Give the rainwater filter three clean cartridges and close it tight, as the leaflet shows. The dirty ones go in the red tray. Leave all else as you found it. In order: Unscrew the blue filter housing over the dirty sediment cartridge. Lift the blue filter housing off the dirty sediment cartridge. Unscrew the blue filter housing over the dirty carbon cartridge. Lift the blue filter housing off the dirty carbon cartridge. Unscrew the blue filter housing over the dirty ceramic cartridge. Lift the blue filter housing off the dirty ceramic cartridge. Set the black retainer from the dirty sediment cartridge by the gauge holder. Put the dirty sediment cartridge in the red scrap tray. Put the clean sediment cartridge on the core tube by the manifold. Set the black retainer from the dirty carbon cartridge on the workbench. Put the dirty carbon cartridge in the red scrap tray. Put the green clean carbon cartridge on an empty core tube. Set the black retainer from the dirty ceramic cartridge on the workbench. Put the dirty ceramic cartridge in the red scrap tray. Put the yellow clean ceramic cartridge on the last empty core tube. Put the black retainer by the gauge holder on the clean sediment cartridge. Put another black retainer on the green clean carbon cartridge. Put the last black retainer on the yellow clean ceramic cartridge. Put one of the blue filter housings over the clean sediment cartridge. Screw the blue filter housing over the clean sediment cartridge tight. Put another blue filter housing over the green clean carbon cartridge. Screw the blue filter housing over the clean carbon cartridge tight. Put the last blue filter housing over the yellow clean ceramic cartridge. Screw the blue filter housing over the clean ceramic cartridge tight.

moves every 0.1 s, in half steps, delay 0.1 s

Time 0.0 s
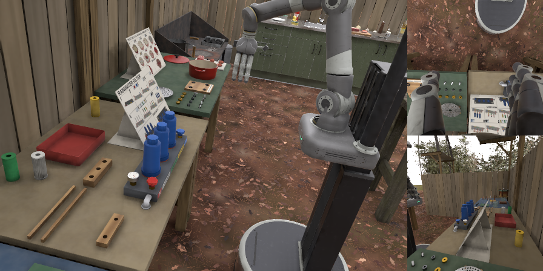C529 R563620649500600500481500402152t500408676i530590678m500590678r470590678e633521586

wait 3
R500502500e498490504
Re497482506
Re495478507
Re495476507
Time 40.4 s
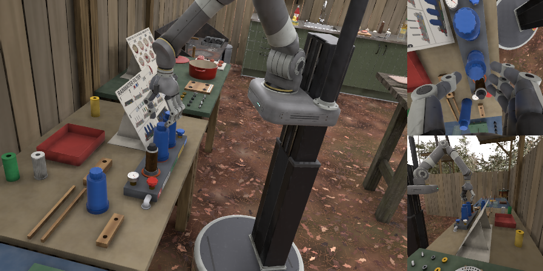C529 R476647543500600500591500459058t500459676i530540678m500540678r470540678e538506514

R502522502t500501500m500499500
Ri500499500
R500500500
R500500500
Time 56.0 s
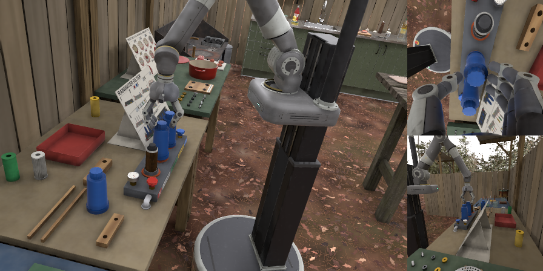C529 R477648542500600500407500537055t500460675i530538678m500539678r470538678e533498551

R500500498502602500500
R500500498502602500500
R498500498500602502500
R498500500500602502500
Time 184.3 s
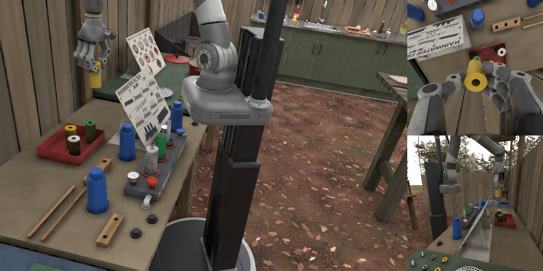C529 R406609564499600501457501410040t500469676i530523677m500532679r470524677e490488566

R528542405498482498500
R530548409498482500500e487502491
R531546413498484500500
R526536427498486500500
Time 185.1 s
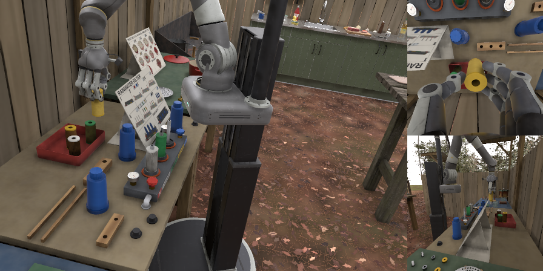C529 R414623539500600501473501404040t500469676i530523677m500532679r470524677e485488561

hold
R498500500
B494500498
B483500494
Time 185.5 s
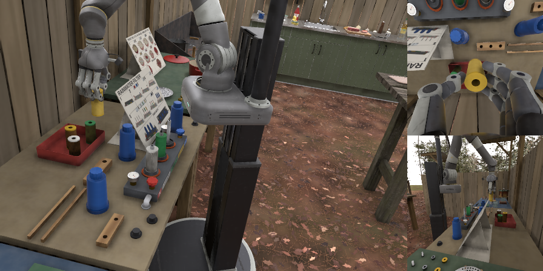C529 R414623540500600500473500404040t500469676i530523677m500532679r470524677e486489561

B470500489
B460501484
B451501480
B444501480
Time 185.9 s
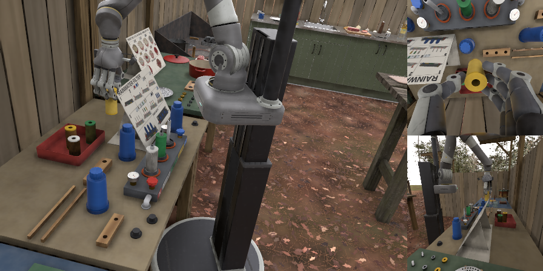C529 R431623549500600500468500405040t500469676i530523677m500532679r470524677e503489567

B440501478
B438501476
B439501477
B442501478
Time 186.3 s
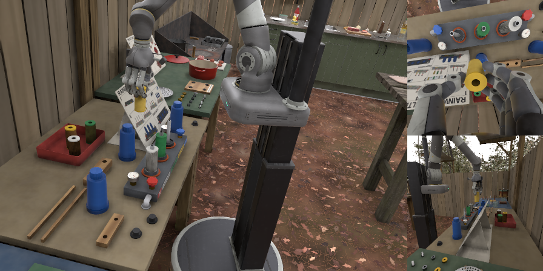C529 R458623562500600500462500408040t500469676i530523677m500532679r470524677e532489575

B447501480
B454501483
B464501487
B476501492
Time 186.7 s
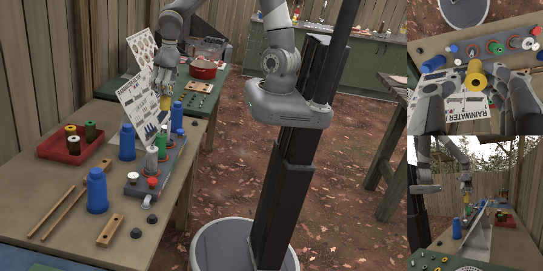C529 R480622571500600500457500410040t500469676i530523677m500532679r470524677e554489579

B488500497
hold
hold
hold
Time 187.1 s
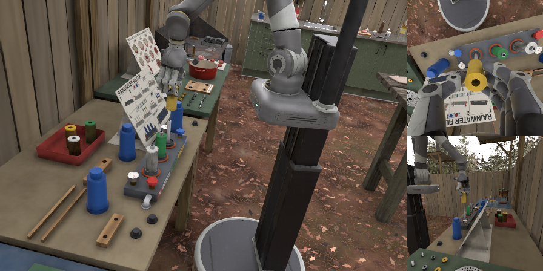C529 R482623571500600500456500410040t500469676i530523677m500532679r470524677e557489580

hold
hold
hold
R498522498
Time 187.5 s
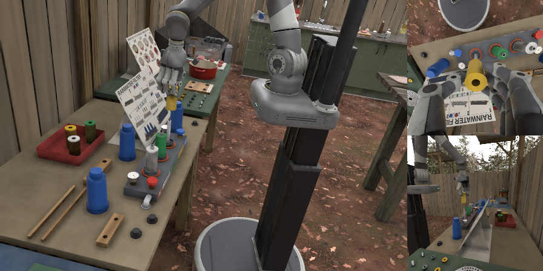C529 R483623571500600500456500410040t500469676i530523677m500532679r470524677e557489580

R498544498
R496548498
R498538498
R500520498
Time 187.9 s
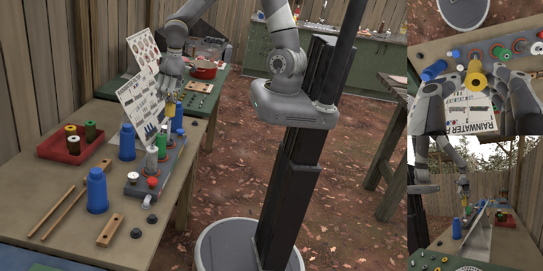C529 R482632571500600500456500410040t500469676i530523677m500532679r470524677e550493583

hold
hold
R500528502
R500556502
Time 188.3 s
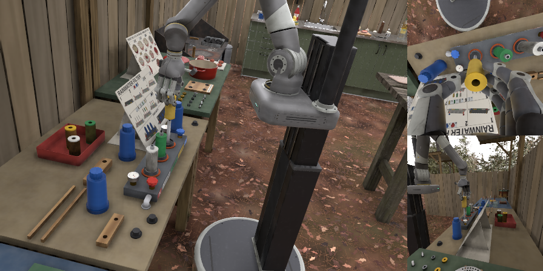C529 R482636571500600500456500410040t500469676i530523677m500532679r470524677e548494584

R498568500
R500570500
R502570500
R500568500
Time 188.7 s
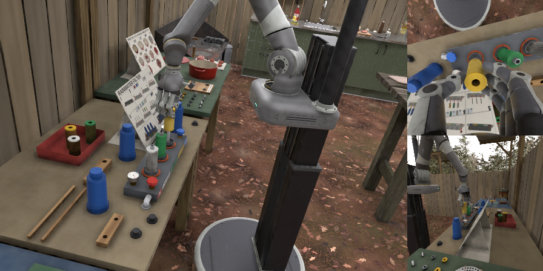C529 R482652571500600500456500410040t500469676i530523677m500532679r470524677e536502587

R500562500
R500554500
R500538500
R500524500
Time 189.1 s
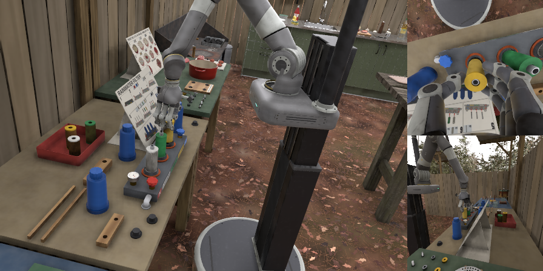C529 R482665571500600500456500410040t500468676i530523677m500532679r470524677e528509587

R500512500
hold
hold
Rt500503499m500495499
Rt500500499m500499500
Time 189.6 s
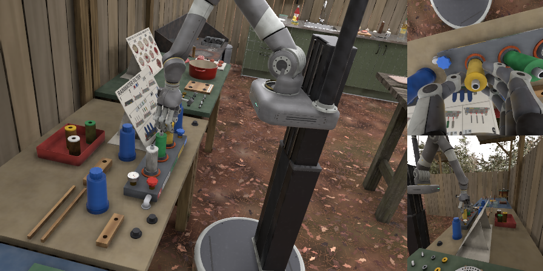C529 R482665571500600500456500410041t500468676i530523677m500532679r470524677e527509586

Rt500498500i500502500m500502500r500502500
R500496500t500497500i500503500m500503500r500503500
R500470500t500496500i500505500m500504500r500505500
R500440498t500492500i500512500m500507499r500510500
R501418492500498500500t500489500i500515500m500508499r500514500
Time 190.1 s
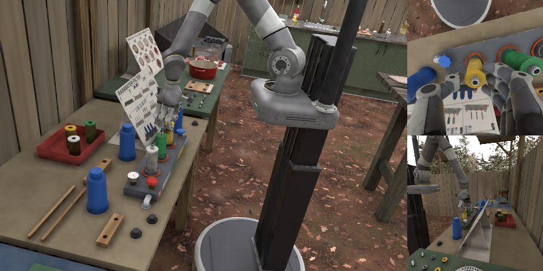C529 R482656571499600500456500410052t500462676i530531677m500537679r470531677e531505586

R500414478500496500500t500492500r500512501
R495438446500496498500m500503500e530470479
R493470416500496498500e499490470
R489492403500494498500i500502501
